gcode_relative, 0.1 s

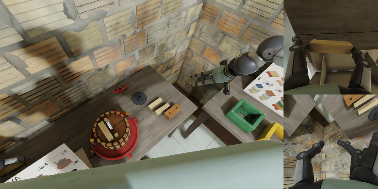R 502 -434 330, 42 -4 -91, 8 100 0, 34, tips 0 -27 145, 23 103 129, 0 25 146, -23 98 133. L 267 625 125, 4 2 -100, 40 -92 0, 109, tips 0 65 146, 23 -84 143, 0 -62 147, -23 -78 145. Base. Camera 122 -10 869, 54 -8 -84, -15 -99 0

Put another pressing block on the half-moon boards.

T1 G91 G1 X0.3 Y-0.1 Z-0.2 A0.0 B0.0 C0.0 S34.8
T2 G91 G1 X16.4 Y-13.5 Z10.5 A0.1 B-0.1 C-2.6 S94.7
